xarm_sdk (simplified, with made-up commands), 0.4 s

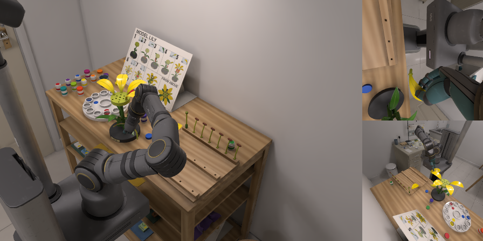R 310 165 181, 35 66 -67, -80 -16 -57, 0, tips 14 34 102, 19 48 104, 4 48 102. Base. Camera -238 -669 1022, 54 55 -64, 71 -70 0
arm.set_servo_cartesian([309.6, 164.5, 180.8, -139.3, 28.3, -56.6])
arm.set_gripper_position(5)
arm.move_thumb(14.0, 34.4, 102.3)
arm.move_index(19.0, 47.5, 103.5)
arm.move_middle(4.3, 47.6, 102.3)
base.move(0.0, 0.0, 0.0)

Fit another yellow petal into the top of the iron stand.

arm.set_servo_cartesian([315.4, 273.7, 250.0, -108.5, 28.9, -28.2])
arm.set_gripper_position(0)
arm.move_thumb(14.6, 46.7, 96.7)
arm.move_index(17.8, 41.4, 101.4)
arm.move_middle(3.5, 43.0, 100.3)
base.move(0.0, -0.2, 0.0)
